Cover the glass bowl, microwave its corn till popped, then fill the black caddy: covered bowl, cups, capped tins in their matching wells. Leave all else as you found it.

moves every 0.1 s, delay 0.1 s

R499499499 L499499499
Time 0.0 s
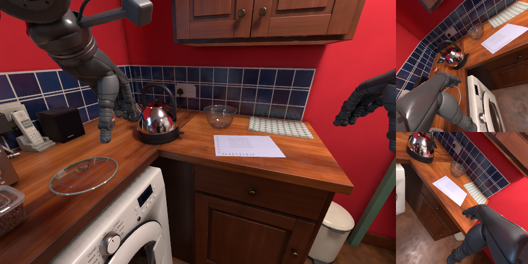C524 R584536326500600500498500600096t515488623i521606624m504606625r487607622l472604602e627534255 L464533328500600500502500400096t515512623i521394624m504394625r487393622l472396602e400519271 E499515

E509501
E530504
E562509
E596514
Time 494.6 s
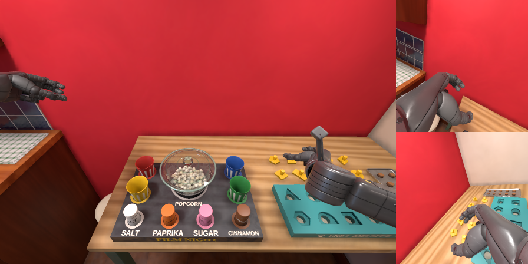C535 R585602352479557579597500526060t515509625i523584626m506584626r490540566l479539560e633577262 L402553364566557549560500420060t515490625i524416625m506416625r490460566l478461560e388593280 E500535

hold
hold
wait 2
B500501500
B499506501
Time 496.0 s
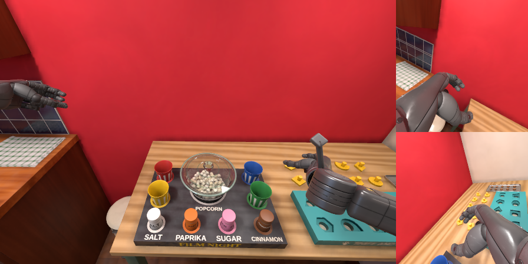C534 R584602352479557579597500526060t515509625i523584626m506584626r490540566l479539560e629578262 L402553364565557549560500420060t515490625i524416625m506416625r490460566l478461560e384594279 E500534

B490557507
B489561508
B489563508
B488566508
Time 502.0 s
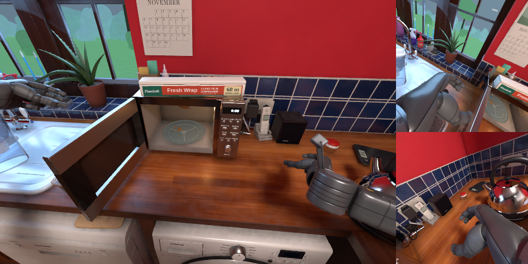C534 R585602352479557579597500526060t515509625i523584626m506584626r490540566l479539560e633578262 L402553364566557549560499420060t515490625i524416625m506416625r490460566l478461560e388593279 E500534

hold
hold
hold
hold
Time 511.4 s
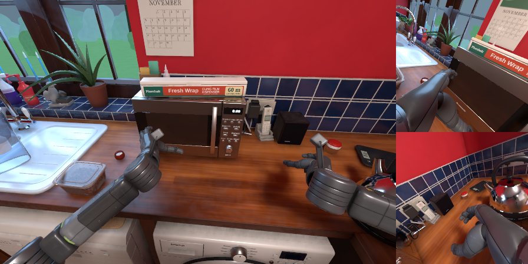C534 R585602352479557579597500526060t515509625i523584626m506584626r490540566l479539560e632578262 L468600376550548572575518436096t515535608i521372608m504371610r487371606l470377586e402611280 E500534

L455510496492511514500e453470481
L455510496492512514500l500500501e457467480
L456510497492512513500e463466480
L455510497492511514500e467466480
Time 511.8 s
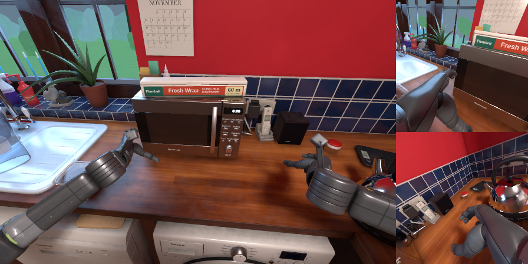C534 R585602352479557579597500526060t515509625i523584626m506584626r490540566l479539560e633578262 L450605374550566557559523422096t515535608i521372608m504371610r487371606l470376585e385598272 E500534

L456511497492511514500l500500499e473467483
L457511496492511514500
L457511497492511514500l500499499
L457511497492512514500
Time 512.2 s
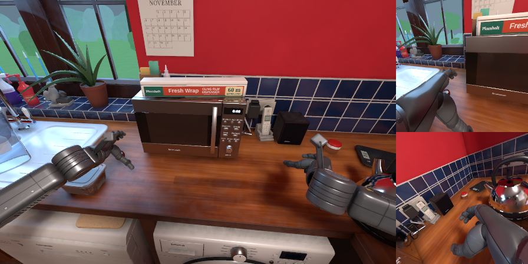C534 R585602352479557579597500526060t515509625i523584626m506584626r490540566l479539560e633578262 L431611372543581541540523412096t515535608i521372608m504371610r487371606l470378587e375586265 E500534

L458511497492512513500
L457511496492511514500
L458512496492511514500
L458512496492512514500
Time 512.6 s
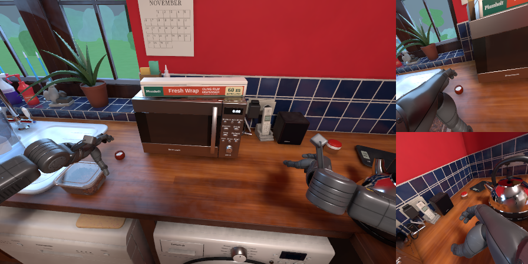C534 R585602352479557579597500526060t515509625i523584626m506584626r490540566l479539560e633578262 L413616370531592525521519404096t515535608i521372608m504371610r487371606l470376585e372579262 E500534

L458512497492512514500
L458511497492512515500
L460512497492511515500
L461511496493511514500
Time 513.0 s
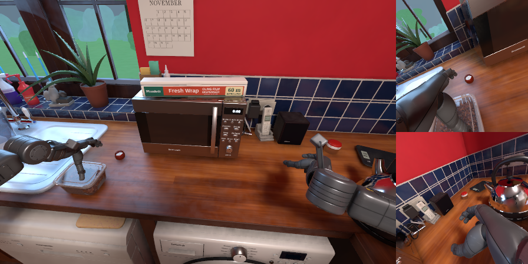C534 R585602352479557579597500526060t515509625i523584626m506584626r490540566l479539560e633578262 L395622369515598510502509400096t515535608i521372608m504371610r487371606l470376585e372577263 E500534

L467510496494510511500
L476506498496507509500
L486503499497504506500
hold
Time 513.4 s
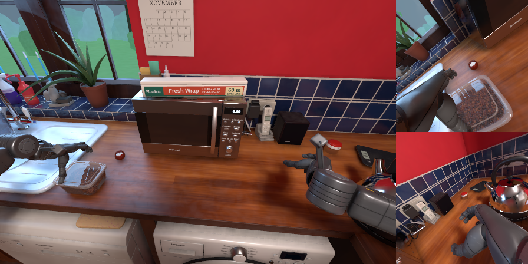C534 R585602352479557579597500526060t515509625i523584626m506584626r490540566l479539560e633578262 L381626367501600500488500401096t515535608i521372608m504371610r487371606l470376585e373577266 E500534

L499499499
hold
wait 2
L501499499
hold
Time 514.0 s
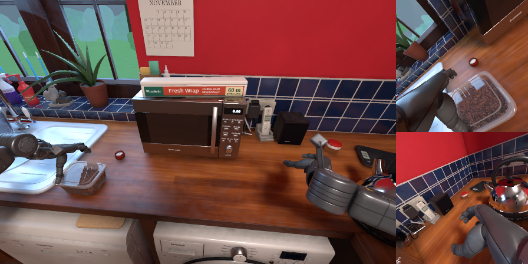C534 R585602352479557579597500526060t515509625i523584626m506584626r490540566l479539560e633578262 L381626367500600500488500401096t515535608i521372608m504371610r487371606l470376585e373577266 E500534

L502499499
hold
hold
hold
L501508497
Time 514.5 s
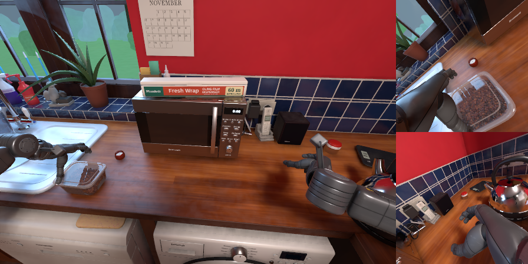C534 R585602352479557579597500526060t515509625i523584626m506584626r490540566l479539560e633578262 L381626367500600500488500401096t515535608i521372608m504371610r487371606l470376585e373577266 E500534

L502518494500501500500
L502522494
L501518497
L501511499
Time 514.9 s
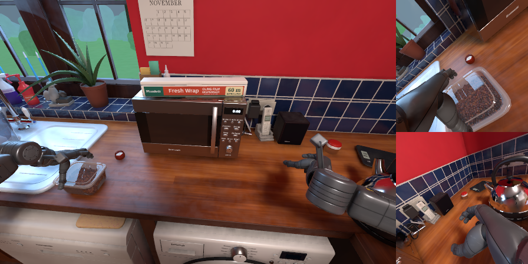C534 R585602352479557579597500526060t515509625i523584626m506584626r490540566l479539560e633578262 L382634366500600500487500401096t515535608i521372608m504371610r487371606l470376585e373579265 E500534

hold
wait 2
Lt500494505i500504504m500507505r500505505l502505506
Lt500489508i500510508m500512509r500511509l502510510
Lt500488508i500511509m500513509r500512509l502511510
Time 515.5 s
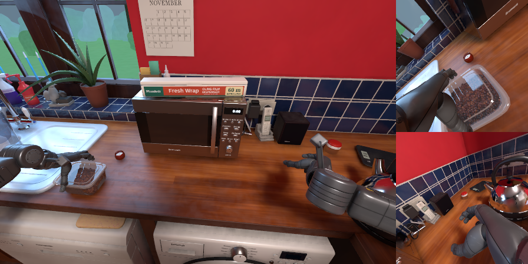C534 R585602352479557579597500526060t515509625i523584626m506584626r490540566l479539560e633578262 L382635366500600500487500401096t515533610i521374610m504375613r487373608l471379588e373580265 E500534

Lt501499502i500512509m500512508r500513509l501511509
Lt501504496m500509505r500510506l500507506
Lt500500499i500502500m500498498r500501500l500501501
Lt500494502m500497497r500499499
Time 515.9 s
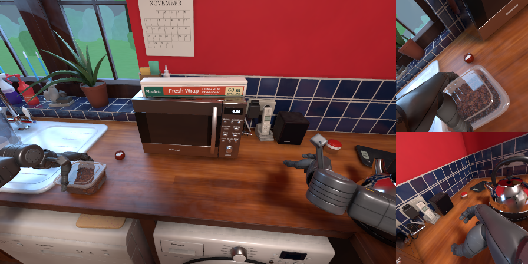C534 R585602352479557579597500526060t515509625i523584626m506584626r490540566l479539560e633578262 L382634366500600500487500401096t515532611i521383619m504388622r487387618l472391599e373580265 E500534

Lt499491505
Lt499490506i500501500m500502501l499500500
Lt499493504r501501500l499500500
Li500504503m500503502r501503501
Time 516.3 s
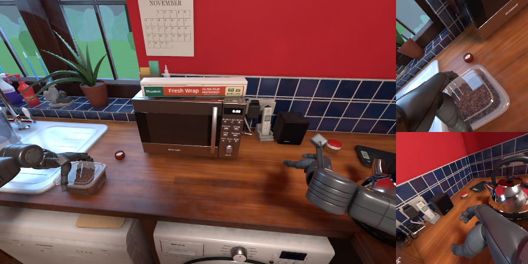C534 R585602352479557579597500526060t515509625i523584626m506584626r490540566l479539560e633578262 L382635366500600500487500401096t515523616i521382616m504386620r487383616l472393600e373580265 E500534

Lt499498501i500506504m500503502r501504502l499500500
Lt498497501i500507504
Li500508503m500503501r500504502l500499499
L506500500t498496501i500508503r500505502
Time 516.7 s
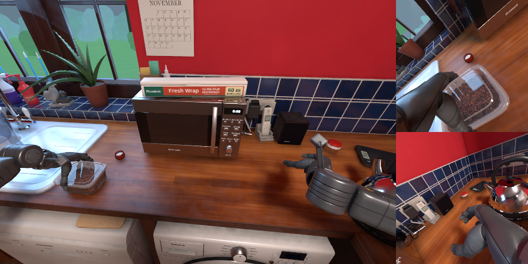C534 R585602352479557579597500526060t515509625i523584626m506584626r490540566l479539560e633578262 L382635366500600500487500401096t515522617i521382617m504386621r487384617l472394601e373580265 E500534

L515500500t498496502i500508504m500504501r500506502e500497501
L526500500
L534500499
L538500499
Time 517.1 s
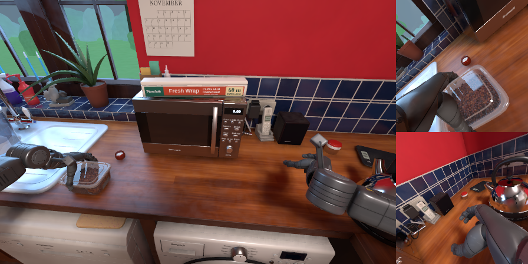C534 R585602352479557579597500526060t515509625i523584626m506584626r490540566l479539560e633578262 L391635366500600500488500401096t514523617i521382617m504387621r487385617l473395602e374579265 E500534

L538500499
L539500499500501500500
L538500499
L538500499
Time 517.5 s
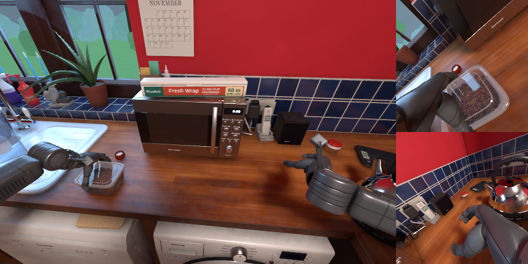C534 R585602352479557579597500526060t515509625i523584626m506584626r490540566l479539560e633578262 L405635366500600500487500401096t514523617i521382617m504387621r487385617l473395602e375581268 E500534

L537500499t500496501r500506502
L537500499
L538500499
L537499499
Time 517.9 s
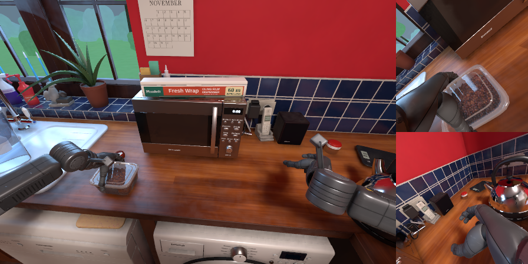C534 R585602352479557579597500526060t515509625i523584626m506584626r490540566l479539560e633578262 L420635365500600500487500401096t515522617i520382617m504387621r487385617l473395602e379584272 E500534

L538499499e511505515
L537499499t497498500i501509503r501506502l498498499e512504516
L537499499
L537499499
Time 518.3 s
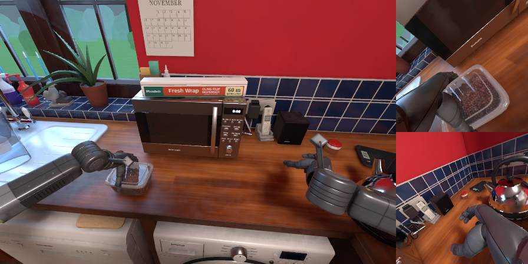C534 R585602352479557579597500526060t515509625i523584626m506584626r490540566l479539560e633578262 L435635365500600500487500401096t515522617i521383617m504387621r487385617l472394601e383587278 E500534

L538499499m501503501r501507503l500499499
L537499499500501500500
L536499499
L536499498
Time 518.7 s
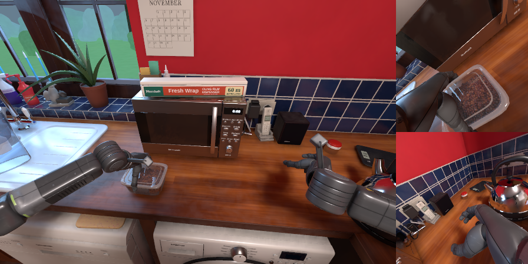C534 R585602352479557579597500526060t515509625i523584626m506584626r490540566l479539560e633578262 L450635365500600500486500401096t515522617i521383617m504387621r487385617l472395602e390590285 E500534

L536499498i500507504r501509503l499497498
L535499499
L536499499e521503517
L535498499
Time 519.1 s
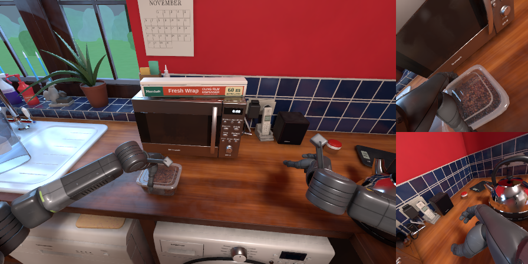C534 R585602352479557579597500526060t515509625i523584626m506584626r490540566l479539560e633578262 L465635365500600500486500401096t515522617i521382617m504387621r487385617l472395602e399593292 E500534

L535498499
L535498499
L535498500
L535498500
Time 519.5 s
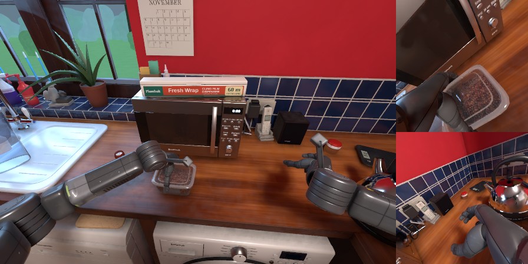C534 R585602352479557579597500526060t515509625i523584626m506584626r490540566l479539560e632578262 L480634365500600500486500401096t515522617i521382617m504387622r487385617l472395602e409594298 E500534

L535498501
L535498501
L535498501e530498512
L534498502e529496511
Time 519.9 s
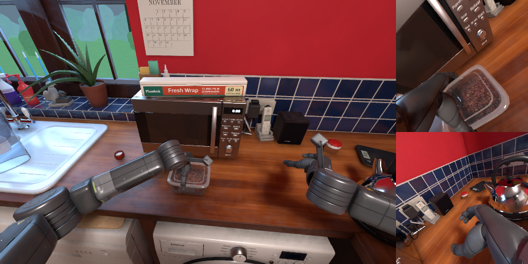C534 R585602352479557579597500526060t515509625i523584626m506584626r490540566l479539560e632578262 L495634366500600500486500401096t515522617i521382617m504387622r487385617l472395602e422595303 E500534

L533498502
L529498502
L522497501
L513497500i501508503r500507503l500498499
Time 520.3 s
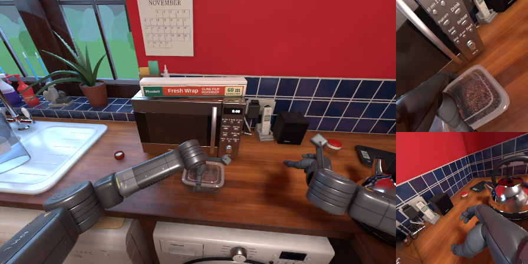C534 R584602352479557579597500525060t515509625i523584626m506584626r490540566l479539560e632578261 L507634367500600500486500401096t516522617i521382617m504387622r487385617l472394601e432595306 E500534

hold
hold
Li501507503m500504501r501509503
hold
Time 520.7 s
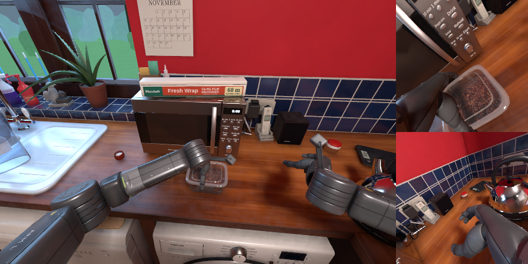C534 R584602352479557579597500526060t515509625i523584626m506584626r490540566l479539560e632578262 L508634367500600500486500401096t516522617i521383617m504387622r487385617l472393600e434595306 E500534

L499499499
L499500499
L499500499
L499500499
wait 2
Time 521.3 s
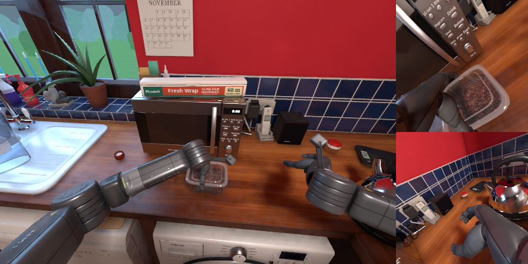C534 R584602352479557579597500526060t515509625i523584626m506584626r490540566l479539560e632578262 L508635367500600500486500401096t516522617i522382617m505387621r488385617l472393600e434595306 E500534

hold
hold
L498501499
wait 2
Lt497498501i500505502m501503500r500506502
Lt499500500i500502501m500501500r500502501
Li500499500m500499500r500499500
Lt500501499i500499499m500499499r500499499l500499499
Lt502502499i500499499m500498499r500499499l500498498
L498500499t499503498i500499498m500498498r500498498l500497497
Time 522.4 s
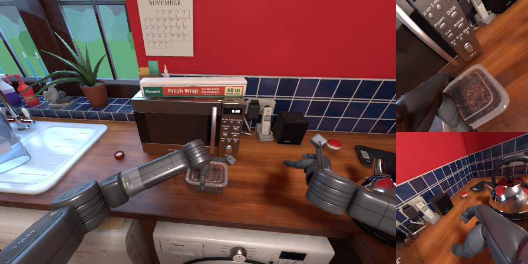C534 R584602352479557579597500526060t515509625i523584626m506584626r490540566l479539560e632578262 L508635367500600500486500401096t518524616i522380615m505385620r488383616l472392599e434595306 E500534

Lt499506496i500495496m500493495r500493495l500493494
Lt495510491i500489491m500488491r500489490l499488490
Lt497510489i500492493m499488491r500490491l499488489
Lt499505495i500497497r500494495l498491491
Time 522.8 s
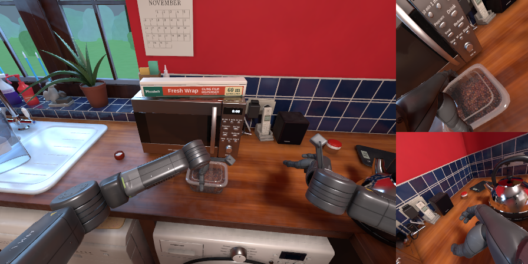C534 R584602352479557579597500526060t515509625i523584626m506584626r490540566l479539560e632578262 L508635367500600500486500401096t514534608i522371608m504374612r488373608l471380590e434595306 E500534

Lt501500500
hold
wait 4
L499498499
L499491499
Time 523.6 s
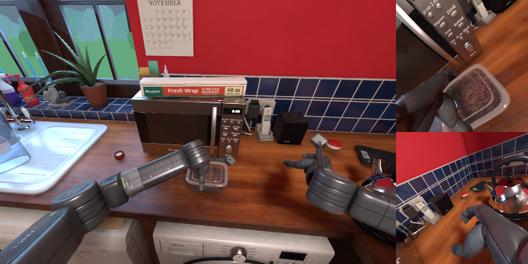C534 R584602352479557579597500526060t515509625i523584626m506584626r490540566l479539560e632578262 L508635367500600500486500401096t515534608i522372609m504371610r488371606l470376585e434595306 E500534

L499483499
L499476499
L499474499
L499477499
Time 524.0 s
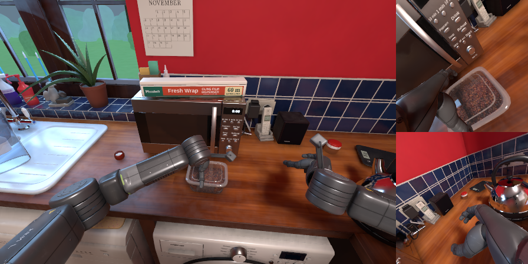C534 R584602352479557579597500526060t515509625i523584626m506584626r490540566l479539560e632578262 L508627367500600500486500401096t515534608i522372609m504371610r488371606l470376585e433592307 E500534

L499483499
L499491499
hold
hold
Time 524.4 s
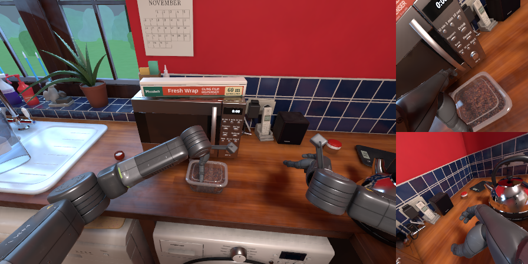C534 R584602352479557579597500526060t515509625i523584626m506584626r490540566l479539560e632578262 L508623367500600500486500401096t515534608i522372609m504371610r488371606l470376585e434590308 E500534

hold
L488496504501499500500t500495505i499505505m500506505r500506505l502505506
L476494509501497500500t500489509i499511509m500512509r500512509l502510510e484494499
L462492514502495500500t500489508i500512509m500513509r500513510l502511511
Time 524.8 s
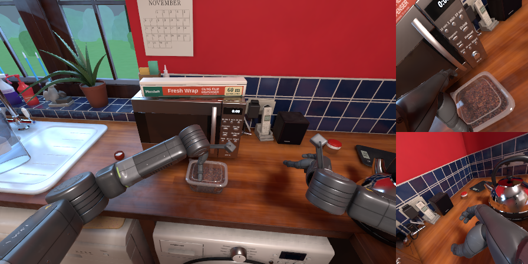C534 R584602352479557579597500526060t515509625i523584626m506584626r490540566l479539560e632578262 L503622369500600501488501401096t515530612i521376613m504376614r488376611l471381590e430589308 E500534

L453492516502494500500t500491505i500514509m500513508r500513509l501511509
L447494516502494500500t500495503i500513508m500512507r500512507l500511508
L446497514502495500500t500497502i500512507m500511506r500513505l500510507
L444500511502496500500t500497502i500513504m500511503r500513503l500510506e464498487
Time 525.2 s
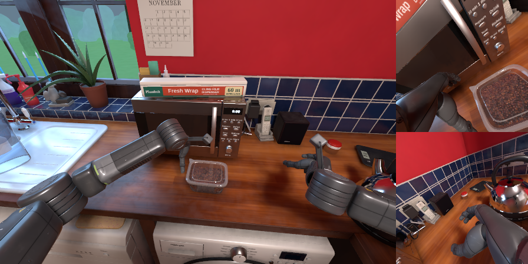C534 R584602352479557579597500526060t515509625i523584626m506584626r490540566l479539560e632578262 L483620376500600503496503400096t515521618i521392623m504392624r488392621l472394601e418588305 E500534

L444502508502497500500t500496502i500512502m500511501r500511501l501508504e464499484
L443505506501497500500t500492504m500512500r500511500l501506503e465499482
L444507504501497500500t500491504i500505500m500506500r500504500l500502501e467500480
L444508504t500489504i500504500m500505500r500504500e470500480
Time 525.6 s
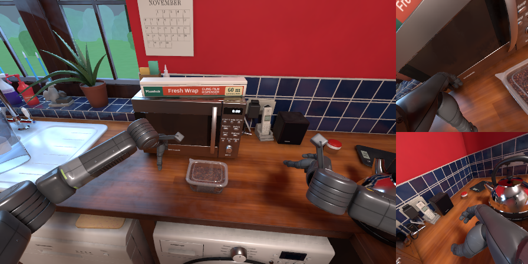C534 R585602352479557579597500526060t515509625i523584626m506584626r490540566l479539560e632578262 L460622379500600505500505400094t515513622i521405625m504405625r488406622l473402606e403587297 E500534

L443508506501498500500t500489502l500501501e472499480
L444509509501497500500e477498482
L446510512502496500500t500495500e483498486
L448511517502496500500t500495500l500502501
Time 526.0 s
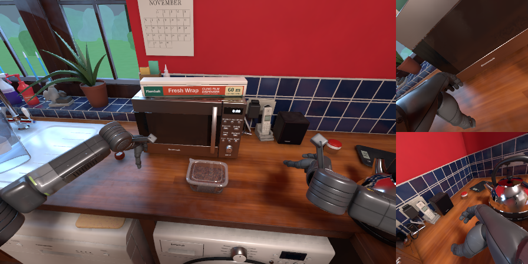C534 R585602352479557579597500526060t515509625i523584626m506584626r490540566l479539560e633578262 L437626383499600507504507400080t515502624i521407625m504407625r488407622l472403606e394587290 E500534

L450511522502496500500t500493501i500504500m500502500l500502501
L453511526502495500500t500498500i500501500m500501500l499500500
L455511530502495500500i500499500l500501501
L461510532502495500500i500498500m500499500
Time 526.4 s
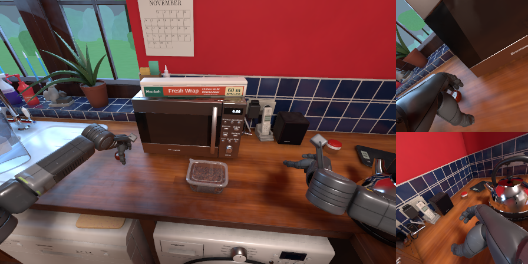C534 R585602352479557579597500526060t515509625i523584626m506584626r490540566l479539560e633578262 L417632394499600509511509401075t515498625i521409625m504408625r488407622l472405607e395587291 E500534

L466509533503495500500
L476507527503496501500
L485504518502497501500
L493501509
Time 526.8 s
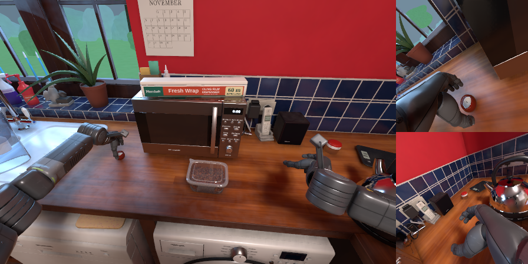C534 R585602352479558579597500526060t515509625i523584626m506584626r490540566l479539560e633578261 L406635405498599511516511402077t515499624i521408625m504408625r488407622l472406607e403586297 E500534

hold
hold
hold
hold
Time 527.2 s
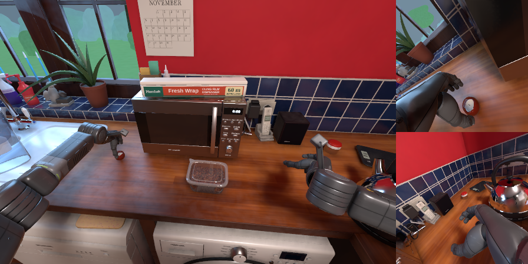C534 R585602352479557579597500526060t515509625i523584626m506584626r490540566l479539560e633578261 L405635406498599512517512402077t515499624i521408625m504408625r488407622l472406607e404585298 E500534

hold
L501499499
L501498499
L501498499
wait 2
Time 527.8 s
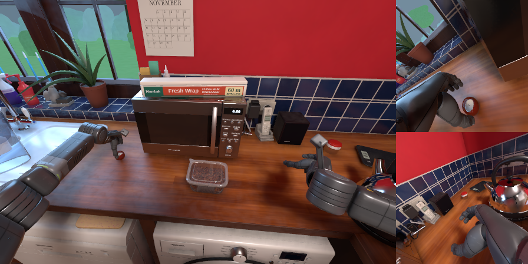C534 R585602352479557579597500526060t515509625i523584626m506584626r490540566l479539560e633578261 L405635406498599512517512402077t515499624i521408625m504408625r488407622l472406607e404585298 E500534

hold
L500508496
L499518494
L499523494
L500518497
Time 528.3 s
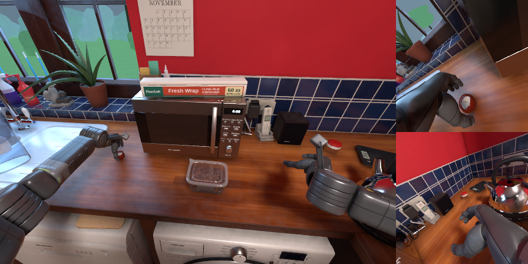C534 R585602352479557579597500526060t515509625i523584626m506584626r490540566l479539560e633578261 L405641405498599512517512402077t515499624i521408625m504408625r488407622l472406607e404588297 E500534

L500510499
hold
hold
hold
hold
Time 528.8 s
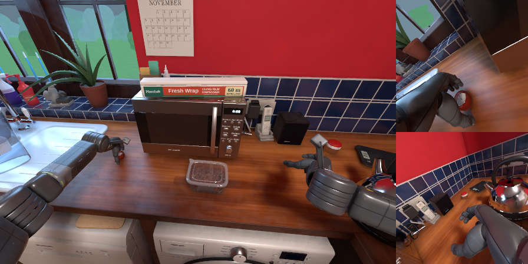C534 R585602352479557579597500526060t515509625i523584626m506584626r490540566l479539560e633578261 L405644405498599512517512402077t515499624i521408625m504408625r488407622l472406607e405589297 E500534

hold
L500499498
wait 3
Lt500495500i500505500m500506500r500505500l500511502
Lt500489500i500511500m500511500r500511500l500516502
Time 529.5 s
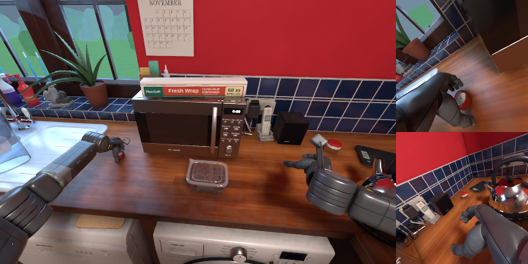C534 R585602352479557579597500526060t515509625i523584626m506584626r490540566l479539560e633578261 L405644405498599512517512402075t515498624i521409625m504409625r488408622l472408608e405589297 E500534

Lt500488500i500512500m500512500r500512500l500516501
Lt500489500i500512500m500512500r500512500l500512500
Lt500490500i500512500m500512500r500512500l500505500
Lt500490500i500511500m500511500r500512500l500505500
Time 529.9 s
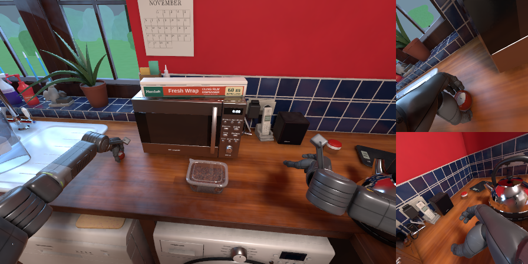C534 R585602352479557579597500526060t515509625i523584626m506584626r490540566l479539560e633578261 L405644405498599512517512402046t515485625i521424626m504424625r488423622l472426609e405589297 E500534

Lt500490500i500505500m500505500r500505500
Lt500499500i500501500m500499500r500504500l500503500
Lt500493499i500504499m500500499
Lt501488497i500507498m500503498
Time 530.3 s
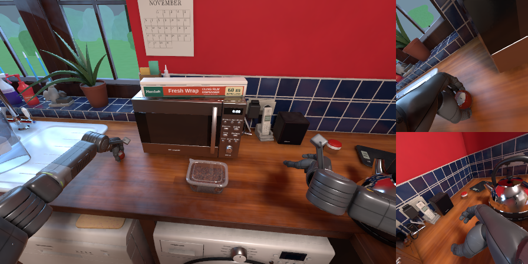C534 R585602352479557579597500526060t515509625i523584626m506584626r490540566l479539560e633578261 L405644405498599512517512402042t515483625i521427626m504426625r488431622l472429609e405589297 E500534

Lt501486497i500508498m500504499
Lt501485497i500510498m500507499r500502500l500502500
Lr500503500l500503500
hold
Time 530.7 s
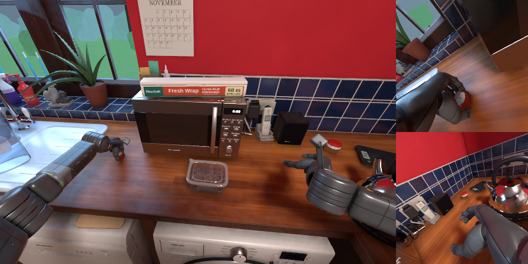C534 R585602352479557579597500526060t515509625i523584626m506584626r490540566l479539560e633578261 L405644405498599512517512402040t515482624i521427625m504427625r488433622l472431609e405589297 E500534

hold
hold
L500493498
L501484497
L508480492
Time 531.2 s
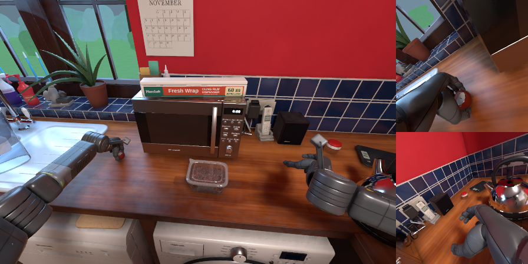C534 R585602352479557579597500526060t515509625i523584626m506584626r490540566l479539560e633578261 L405643404498599512517512402040t515482624i521428625m504428625r488434622l472432609e404589297 E500534

L520485482e481499488
L530492474e480503484
L534497470e484506484
L537498472e491507488
